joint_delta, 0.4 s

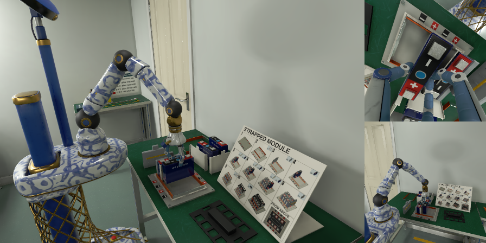R joints 14 33 -31 109 21 43 -146, 403 -278 126, -1 -2 -100, 0 100 -2, 29, tips 0 -35 147, 8 15 140, -6 15 140. Torso joints 580. Base. Camera 33 -1170 665, 39 86 -34, 90 -43 -6

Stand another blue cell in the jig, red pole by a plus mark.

R490532501508521466499485t500534485i487482488m512480487 T501 B500500500
